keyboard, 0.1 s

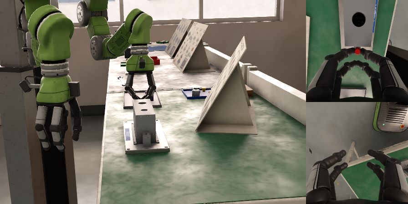R -218 303 874, 0 100 1, 26 -1 96, 52, tips 18 -34 147, 18 34 146, -18 34 147, -18 -33 146. L -49 322 1315, 0 99 -11, -100 -1 -9, 8, tips 18 13 146, 18 -11 146, -18 -6 146, -18 4 146. Base. Camera 412, -1 24 97, 100 3 0

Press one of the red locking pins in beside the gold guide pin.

R> x1 L> f2 x8
